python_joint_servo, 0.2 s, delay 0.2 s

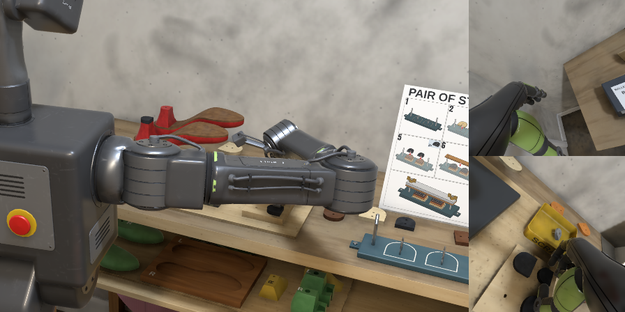R joints 78 76 -88 107 -123 58 -128, 486 -394 24, -4 1 -100, 98 -19 -4, 19, tips 17 23 106, 17 71 108, 6 44 74, -10 40 66, -21 39 59. L joints 98 54 -60 102 74 -98 42, 503 269 297, 0 0 -100, -100 0 0, 96, tips 15 12 123, 21 -106 124, 4 -106 125, -13 -107 122, -28 -104 102. Torso joints 333. Base. Camera -855 -495 768, 89 15 -43, 18 -98 5
right.servo_j([1.357, 1.335, -1.540, 1.876, -2.146, 1.004, -2.227])
right.gripper.move(0.019)
right.move_thumb(0.017, 0.023, 0.106)
right.move_index(0.017, 0.071, 0.108)
right.move_middle(0.006, 0.044, 0.074)
right.move_ring(-0.010, 0.040, 0.066)
right.move_little(-0.021, 0.039, 0.059)
left.servo_j([1.703, 0.943, -1.055, 1.777, 1.300, -1.713, 0.738])
left.gripper.move(0.096)
left.move_thumb(0.015, 0.012, 0.123)
left.move_index(0.021, -0.106, 0.124)
left.move_middle(0.004, -0.106, 0.125)
left.move_ring(-0.013, -0.107, 0.122)
left.move_little(-0.028, -0.104, 0.102)
torso.move(0.333)
base.move(0.000, 0.000, 0.000)

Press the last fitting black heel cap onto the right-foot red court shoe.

right.servo_j([1.354, 1.332, -1.542, 1.873, -2.149, 1.002, -2.224])
right.gripper.move(0.012)
right.move_thumb(0.018, 0.028, 0.106)
right.move_index(0.018, 0.066, 0.108)
right.move_little(-0.021, 0.039, 0.060)
left.servo_j([1.702, 0.941, -1.055, 1.775, 1.299, -1.712, 0.738])
